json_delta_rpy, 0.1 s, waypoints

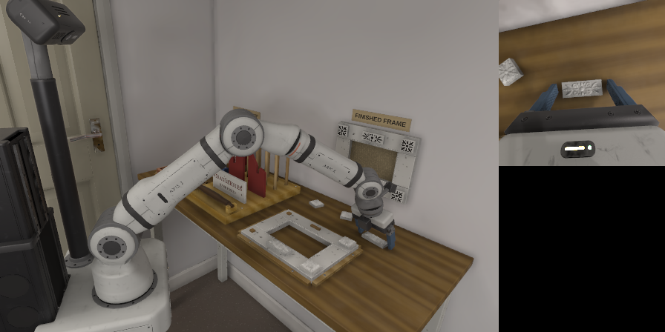R 795 -54 18, 40 14 -90, 32 -95 0, 94. Base. Camera 184 -736 564, 26 89 -36, 96 -28 2

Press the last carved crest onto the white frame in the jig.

{"arm": {"position": {"x": -0.5, "y": 0.3, "z": -0.8}, "rotation": {"roll": 0.2, "pitch": 0.1, "yaw": 0.3}}, "base": {"forward": -0.4, "left": 0.0, "turn_left": 0.0}}
